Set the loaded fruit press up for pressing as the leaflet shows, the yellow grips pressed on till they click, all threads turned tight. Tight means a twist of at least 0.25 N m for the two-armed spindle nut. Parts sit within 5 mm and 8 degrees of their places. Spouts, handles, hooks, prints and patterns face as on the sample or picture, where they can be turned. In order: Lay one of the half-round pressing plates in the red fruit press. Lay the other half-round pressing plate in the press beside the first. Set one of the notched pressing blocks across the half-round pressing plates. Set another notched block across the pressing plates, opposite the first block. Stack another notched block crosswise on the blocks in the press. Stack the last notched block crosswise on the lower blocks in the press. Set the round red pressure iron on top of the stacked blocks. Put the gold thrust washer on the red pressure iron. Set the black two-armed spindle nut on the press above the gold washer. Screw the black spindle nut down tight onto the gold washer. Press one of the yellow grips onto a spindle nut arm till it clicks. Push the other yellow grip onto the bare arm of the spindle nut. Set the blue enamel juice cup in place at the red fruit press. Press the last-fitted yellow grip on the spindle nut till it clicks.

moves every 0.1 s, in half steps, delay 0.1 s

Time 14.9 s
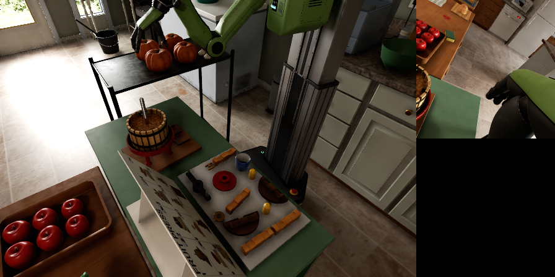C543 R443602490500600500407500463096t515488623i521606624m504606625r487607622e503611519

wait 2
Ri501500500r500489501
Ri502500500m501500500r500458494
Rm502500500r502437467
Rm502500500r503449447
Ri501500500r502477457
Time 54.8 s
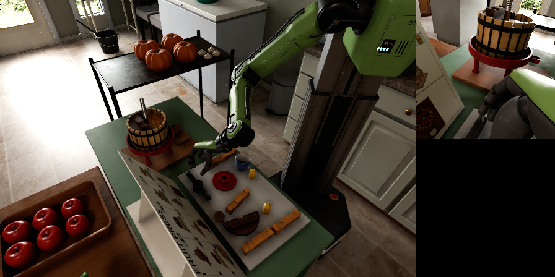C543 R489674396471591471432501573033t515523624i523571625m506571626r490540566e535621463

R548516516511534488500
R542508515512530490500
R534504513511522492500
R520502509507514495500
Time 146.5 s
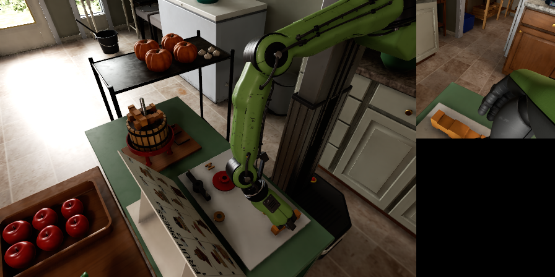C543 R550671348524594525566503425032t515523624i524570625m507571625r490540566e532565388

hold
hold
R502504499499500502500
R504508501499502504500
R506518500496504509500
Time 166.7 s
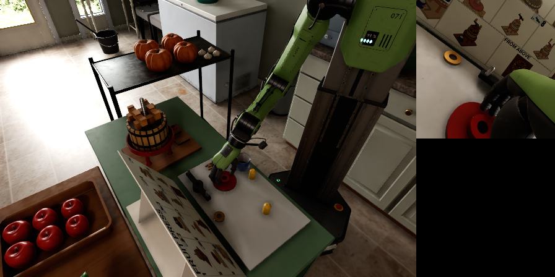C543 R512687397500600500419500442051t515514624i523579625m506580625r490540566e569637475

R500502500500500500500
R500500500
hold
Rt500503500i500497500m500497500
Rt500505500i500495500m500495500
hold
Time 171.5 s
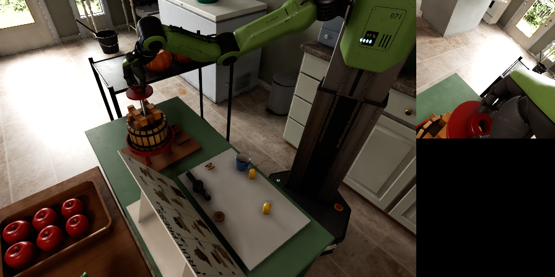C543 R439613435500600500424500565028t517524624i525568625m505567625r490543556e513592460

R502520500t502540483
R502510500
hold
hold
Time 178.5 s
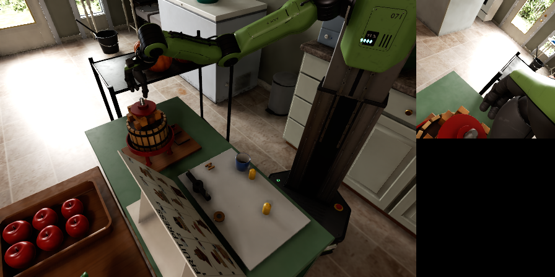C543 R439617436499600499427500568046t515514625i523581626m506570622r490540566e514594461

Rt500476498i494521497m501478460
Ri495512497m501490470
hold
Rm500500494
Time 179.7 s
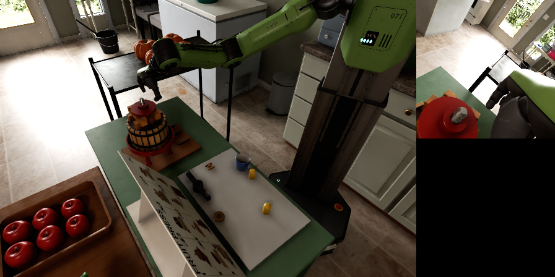C543 R447627443495599509431490572036t516513614i515584620m506544575r490540566e518600469

R556592532506520503500t499501496i500497492
R551596525500524500500t500503499i500500501
R548598518496530499500t500501499i500500499
R545598514494534499500
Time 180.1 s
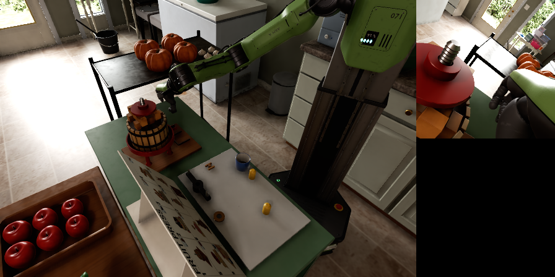C543 R458646450494599512443487581031t516516607i516579610m506544575r490540566e525608477

R545596508492538499500t500499500
R546590502492538499500
R549580498494538499500
R545568498496534499500
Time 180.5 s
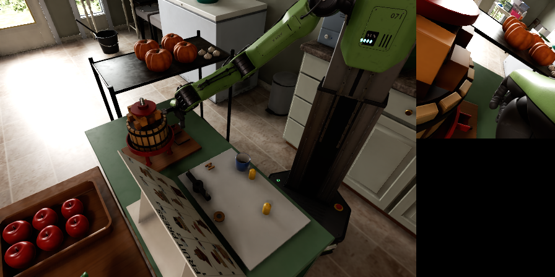C543 R468665451497600508467491594031t516516607i516578608m506544575r490540566e531616474

R536552499498526502500
R526534499500518502500
R514516500500508500500
hold
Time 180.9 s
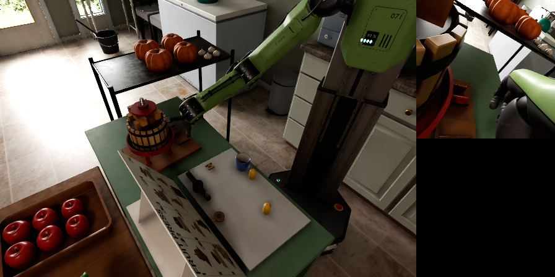C543 R475675451498600507484492598031t516515607i516578608m506544575r490540566e535620471

hold
hold
B500500506
B500500517
B500500533
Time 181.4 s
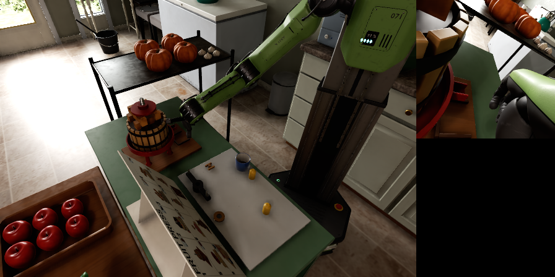C543 R475675449498600507482493598031t516515607i516578608m506544575r490540566e535620470

R501498496 B500500546
B500500558
R501498496 B500500566
B500500573
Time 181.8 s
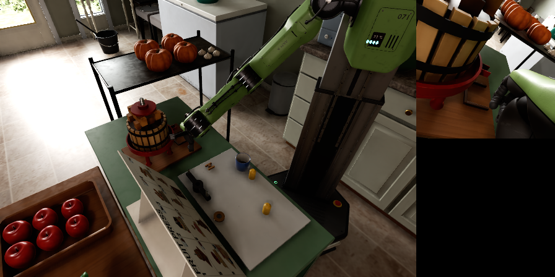C543 R477675427497600507469493595031t516515607i516578608m506544575r490540566e534620458

R501500498500500500500 B500500577
B500500579
B500500577
B500500573
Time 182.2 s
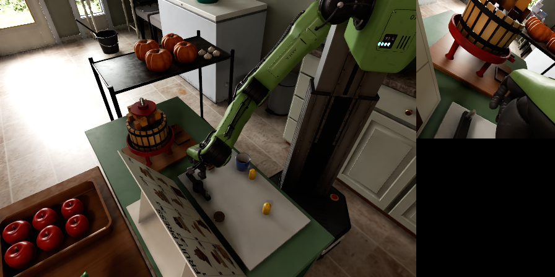C543 R487675392496600506449493586031t516515607i516578608m506544575r490540566e536620435

B500500566
B500500556
R499500502 B500500545
B500500533
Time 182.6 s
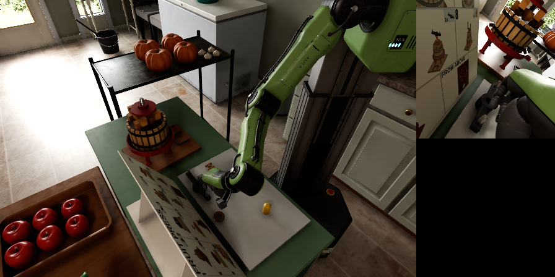C543 R501675367495600505434493575031t516515607i516578608m506544575r490540566e542620417

R499500502 B500500519
hold
R499500501
hold
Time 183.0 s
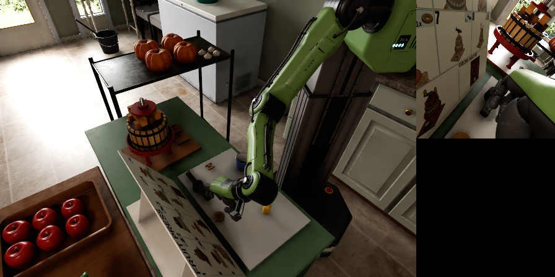C543 R506675360495600505430493572031t516515607i516578608m506544575r490540566e544620411

hold
hold
R501510499499504499500
R503524497499506499500
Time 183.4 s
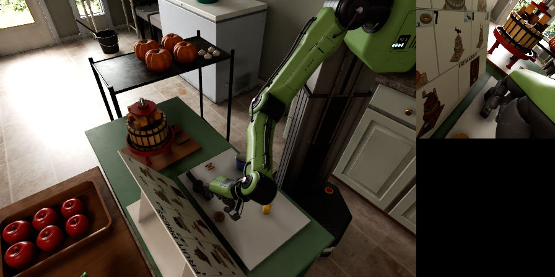C543 R505675361495600505431493572031t516515607i516578608m506544575r490540566e544620411

R503542497497510497500
R503554497496510496500
R504560498496508496500
R504556498496506496500
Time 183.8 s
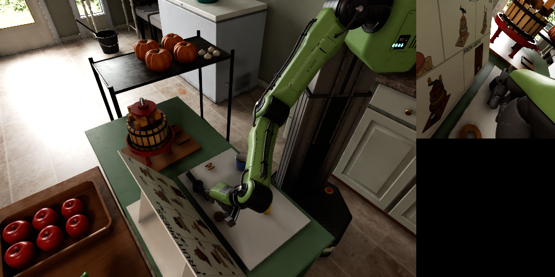C543 R506685360497600503435496576031t516515607i516578608m506544575r490540566e547621408

R501544499496504496500
R501532499
R500520500499500499500
R500514500499500499500
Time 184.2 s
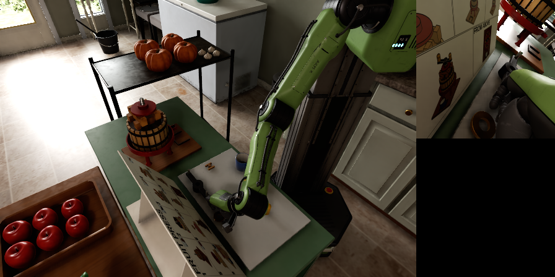C543 R506693360500600501437499578031t516515607i516578608m506544575r490540566e550621404

hold
hold
hold
Rt501504499i501495500
hold
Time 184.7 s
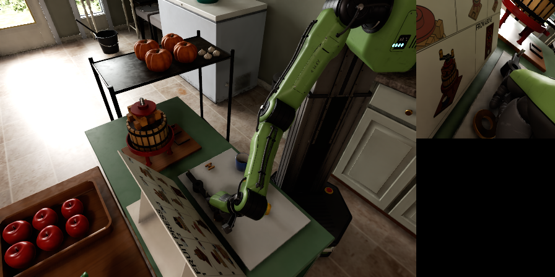C543 R506694360500600500437500578030t516516607i516579608m506544575r490540566e550621403

Rt501504499
R499502501t500504500i500495500
Rt500503500i500495500
R500502500
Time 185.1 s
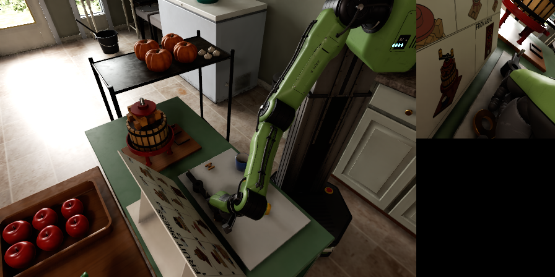C543 R506695360500600500437500578022t516521606i517572607m506544575r490540566e550621404

hold
Ri500498500m500500499r500500499
Rt500504499i501494499m500500497r500500497
R501504499t500507498i501492497
Rm500500497r500500497
Rt501509497i501490497m500500497r500500497
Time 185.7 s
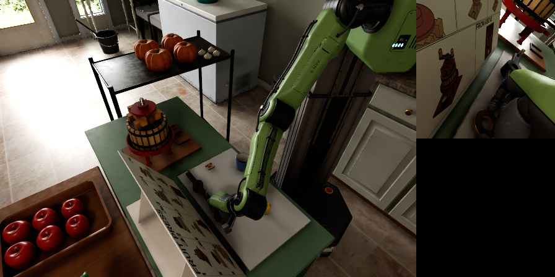C543 R506695360500600500437500578020t516522606i517570607m506544572r490540563e550621404

Rm500500497
Rm501500497r500500497
Rm501500497r500501497
hold
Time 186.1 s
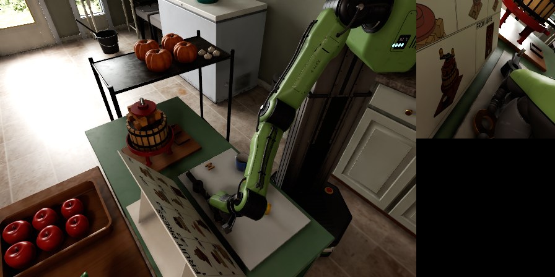C543 R506695360500600500437500578019t517523606i517570607m506544569r490540560e550621403

Rm500500497r500501498
R500494500
R500486500501500501500m500500497r500501498
R500466500503498503500
